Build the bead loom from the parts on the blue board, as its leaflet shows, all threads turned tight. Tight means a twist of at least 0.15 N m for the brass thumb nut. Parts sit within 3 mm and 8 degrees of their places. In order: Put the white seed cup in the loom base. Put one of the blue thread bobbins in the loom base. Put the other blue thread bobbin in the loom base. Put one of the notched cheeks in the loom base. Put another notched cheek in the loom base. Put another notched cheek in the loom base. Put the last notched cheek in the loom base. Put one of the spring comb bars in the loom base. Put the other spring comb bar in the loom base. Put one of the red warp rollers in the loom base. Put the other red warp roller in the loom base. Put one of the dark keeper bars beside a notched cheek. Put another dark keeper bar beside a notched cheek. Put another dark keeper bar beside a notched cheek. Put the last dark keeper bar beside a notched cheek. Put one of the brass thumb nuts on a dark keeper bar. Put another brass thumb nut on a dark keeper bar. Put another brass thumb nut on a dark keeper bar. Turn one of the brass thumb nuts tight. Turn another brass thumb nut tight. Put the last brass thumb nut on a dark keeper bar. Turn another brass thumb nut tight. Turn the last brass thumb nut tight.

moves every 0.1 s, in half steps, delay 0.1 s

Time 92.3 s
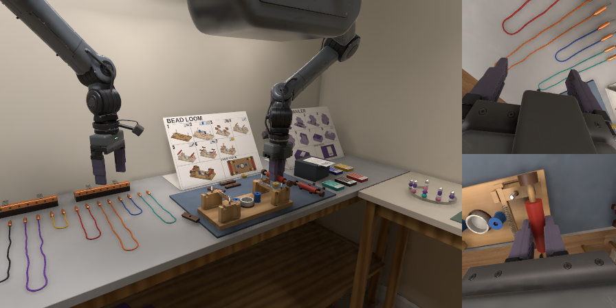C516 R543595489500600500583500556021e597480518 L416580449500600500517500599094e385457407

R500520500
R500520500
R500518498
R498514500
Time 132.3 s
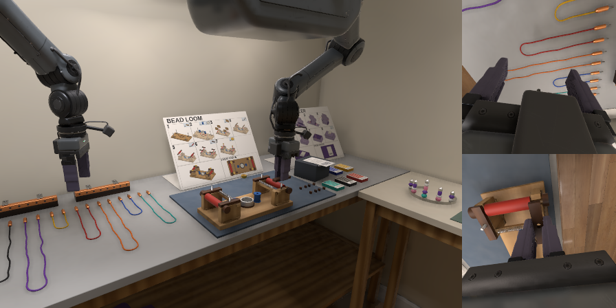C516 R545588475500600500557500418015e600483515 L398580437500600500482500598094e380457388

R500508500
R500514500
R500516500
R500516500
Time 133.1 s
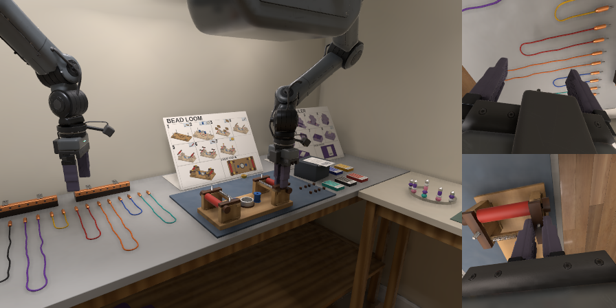C516 R545596475500600499557499418015e599486514 L398580437500600500482500598094e380457388

R500506500
hold
R500500500
hold
R500500500500502500510
hold
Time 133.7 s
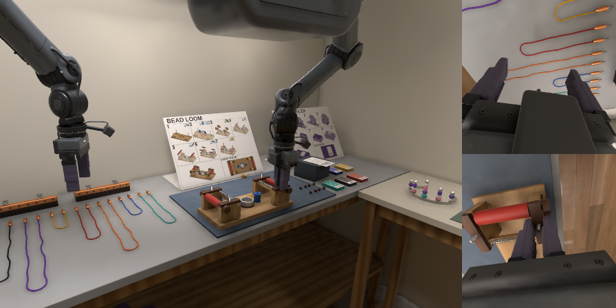C516 R545597475500600500557500418015e599486513 L398580437500600500482500598094e380457388

hold
hold
hold
hold
R500476502500496500500
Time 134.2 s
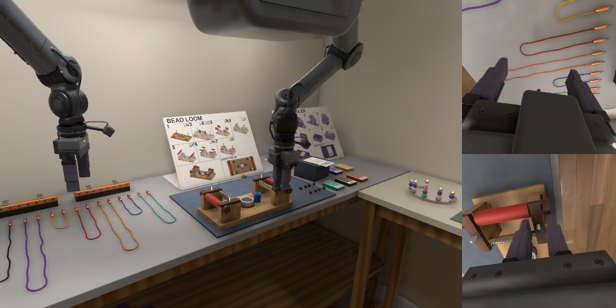C516 R545597475500600500556500417025e599486513 L398580437500600500482500598094e380457388

R497454510500490500505
R491450531500482500500
R483458553500474500510
R475474570500470500500e488468521
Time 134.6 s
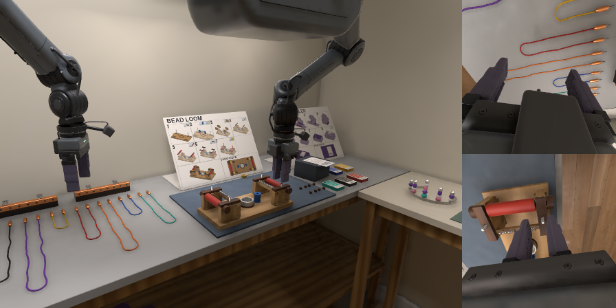C516 R543588479500600500565500424028e600480516 L398580437500600500482500598094e380457388

R475492576500468500504e486472521
R475506576500466500500
R477514574500466500504
R475520572500466500500
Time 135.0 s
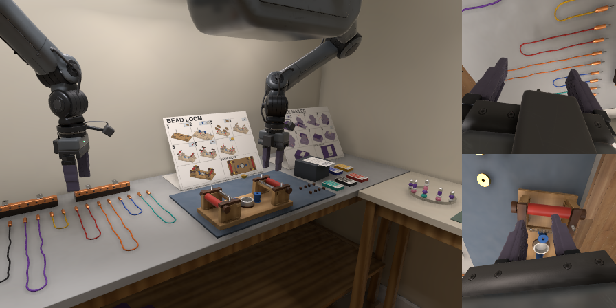C516 R538587496500600500582500442043e597476519 L398580437500600500482500598094e380457388

R475524570502466500500
R476530568502466500500
R478538568500466500500
R480548562500468500500
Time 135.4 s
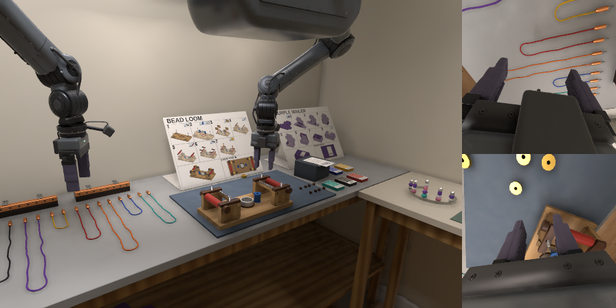C516 R533593511500600500594500466043e590478521 L398580437500600500482500598094e380457388

R483554555500470500500
R489550533500476500500e464516503
R495538516502486500500e472512501
R499520506502494500500e490508499
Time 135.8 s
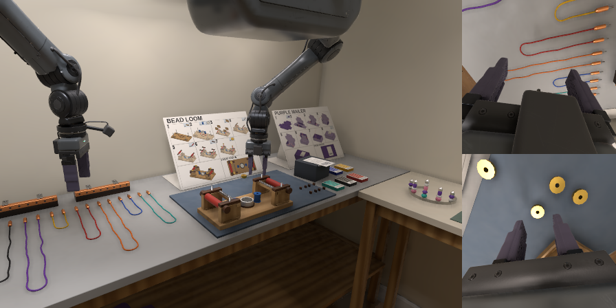C516 R529604521500600499599500486043e582481522 L398580437500600500482500598094e380457388

hold
R500500500
hold
hold
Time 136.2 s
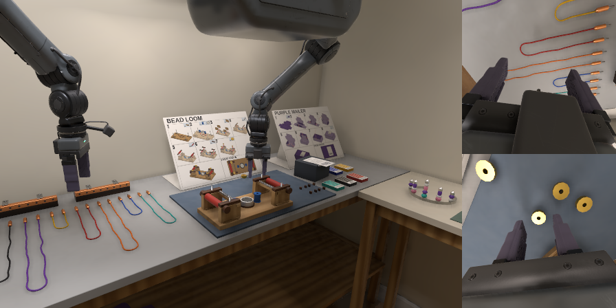C516 R529605522500600500599500487043e581482522 L398580437500600500482500598094e380457388

hold
R500526500
R500550500500500502495
R500542498
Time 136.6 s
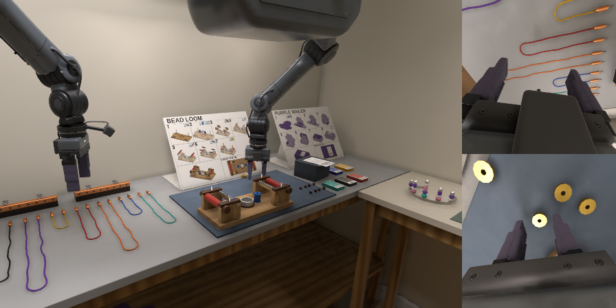C516 R529611522500600500599500487043e580485521 L398580437500600500482500598094e380457388

R502520500500500500500
R500506502
R500502500500500500495
hold
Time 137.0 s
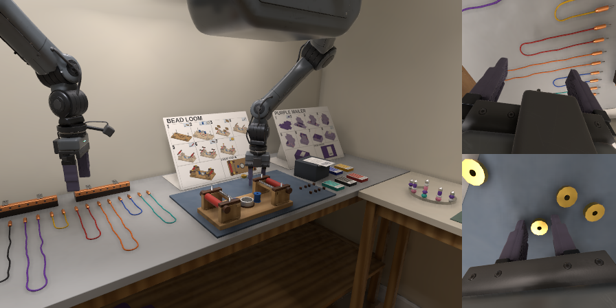C516 R529613522500600500599500487033e578487520 L398580437500600500482500598094e380457388

R500500500500500500495
hold
R500500500500500500495
hold
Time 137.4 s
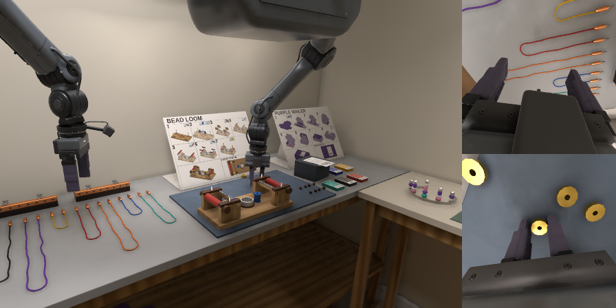C516 R529613522500600500599500487024e578487520 L398580437500600500482500598094e380457388

R500500500500500500495
hold
R500496500500498500495
R498476498500494500500
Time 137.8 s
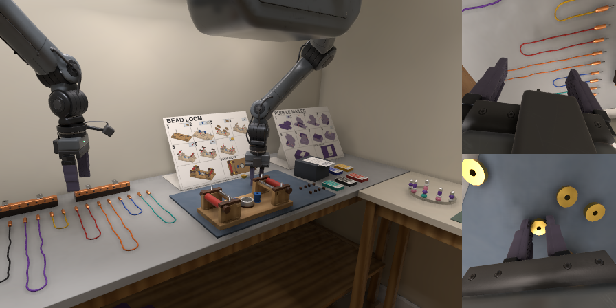C516 R529613522500600500599500488024e579487520 L398580437500600500482500598094e380457388

R495452493500488500500
R484442478500478500500
R473444463500468500500
R466454453500462498500e479476514
